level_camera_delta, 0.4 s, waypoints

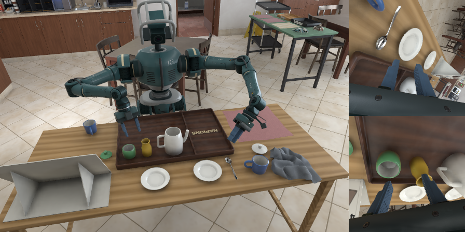R -239 722 942, 23 94 -26, 86 -7 51, 57. L 250 729 868, -58 71 -40, -58 -71 -40, 30. Base. Camera 863, -2 56 83, 100 4 0

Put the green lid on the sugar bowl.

R421498496526549504492 L500500500 B500500500
